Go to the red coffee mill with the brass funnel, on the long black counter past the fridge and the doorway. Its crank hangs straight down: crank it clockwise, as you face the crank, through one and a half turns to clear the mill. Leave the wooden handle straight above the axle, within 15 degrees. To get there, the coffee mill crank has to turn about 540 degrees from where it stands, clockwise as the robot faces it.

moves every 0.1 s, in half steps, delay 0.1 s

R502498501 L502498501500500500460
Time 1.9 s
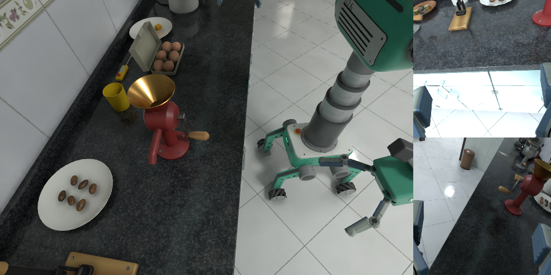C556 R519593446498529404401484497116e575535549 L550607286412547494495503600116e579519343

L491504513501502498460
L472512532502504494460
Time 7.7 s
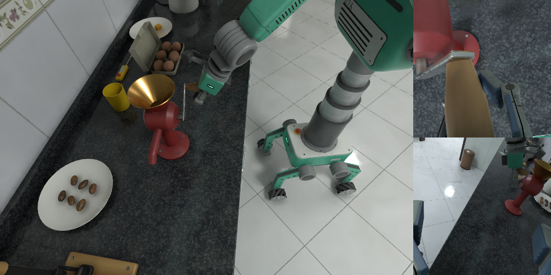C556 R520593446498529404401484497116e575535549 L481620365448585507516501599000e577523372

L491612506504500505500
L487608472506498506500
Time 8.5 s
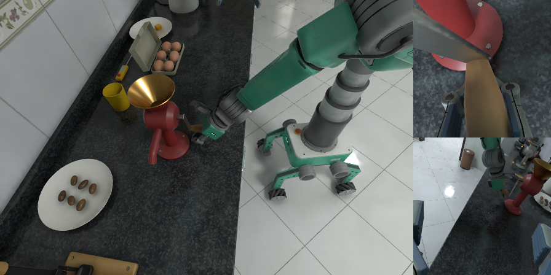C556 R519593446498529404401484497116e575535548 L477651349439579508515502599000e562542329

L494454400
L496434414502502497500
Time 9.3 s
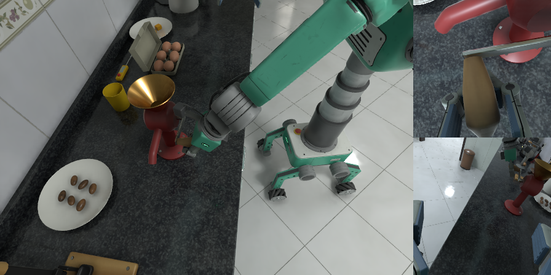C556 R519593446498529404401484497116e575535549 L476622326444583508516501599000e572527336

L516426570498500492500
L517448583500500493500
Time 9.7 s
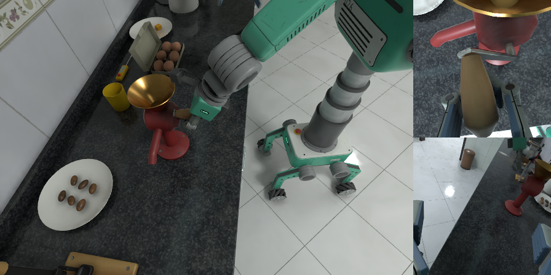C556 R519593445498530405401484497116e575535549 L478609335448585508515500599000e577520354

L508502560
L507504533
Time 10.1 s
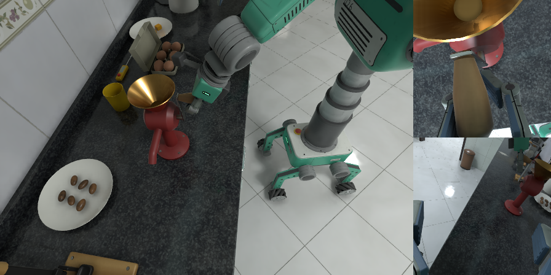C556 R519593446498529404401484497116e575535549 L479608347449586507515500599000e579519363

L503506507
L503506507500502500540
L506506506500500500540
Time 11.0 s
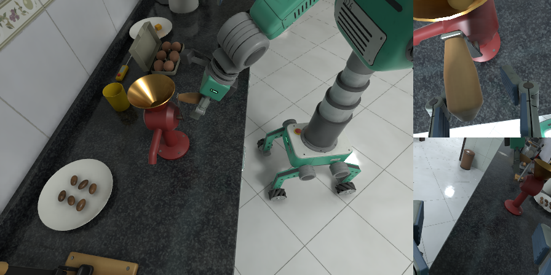C556 R519593446498529404401484497116e575535549 L485606347450586507515501599056e583515362

L573464488500500500540
L558468488500500500520
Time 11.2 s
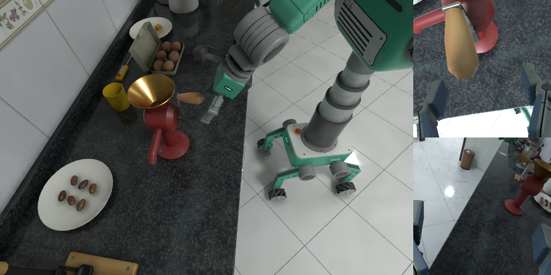C556 R519593446498529404401484497116e575535549 L493603346450586508515500599096e590511362

L542476491
L523486494
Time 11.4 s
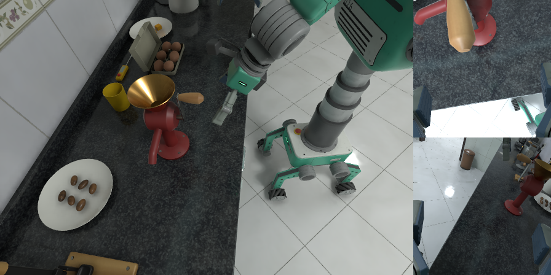C556 R519593446498529404401484497116e575535549 L500600345449586508515500599116e596508361

hold
hold
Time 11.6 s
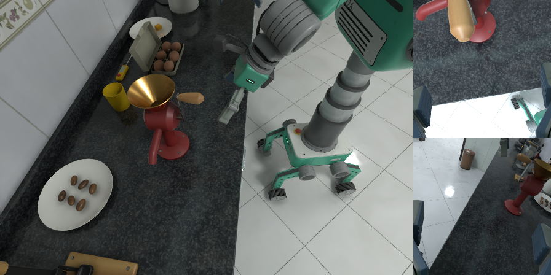C556 R519593446498529404401484497116e575535549 L502599344449586508515500599116e599506362

hold
hold
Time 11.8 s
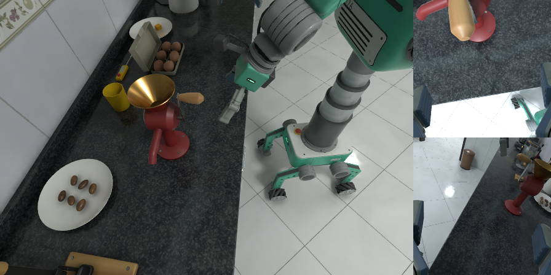C556 R519593446498529404401484497116e575535549 L502598344449586508515500599116e599507362

hold
hold
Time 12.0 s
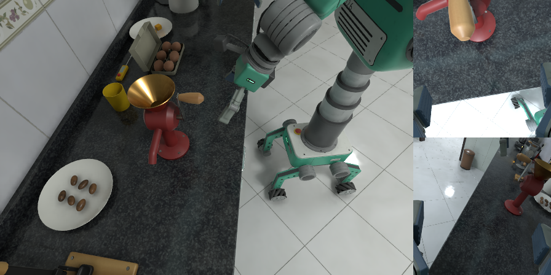C556 R519593446498529404401484497116e575535549 L502598344450586508515500599116e599507362

hold
hold
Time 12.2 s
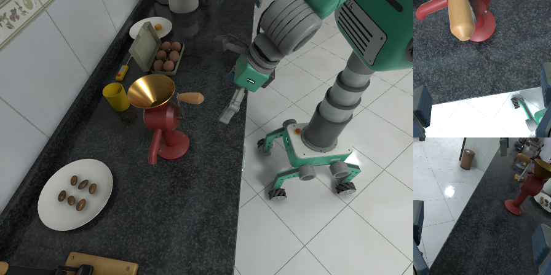C556 R519593446498529404401484497116e575535549 L502598344450586508515500599116e599507362

hold
hold
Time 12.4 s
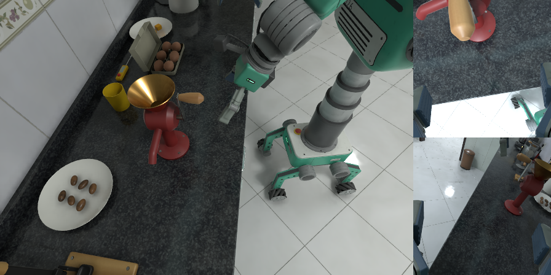C556 R519593446498529404401484497116e575535549 L502598344450586508515500599116e599507362

hold
hold
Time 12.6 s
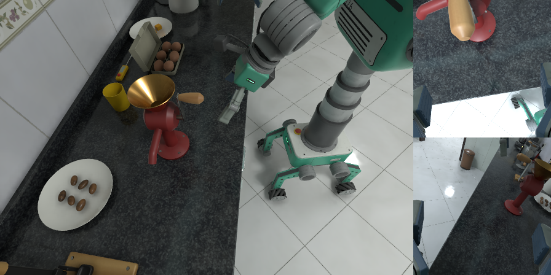C556 R519593446498529404401484497116e575535549 L502598344450586508515500599116e599507362

done
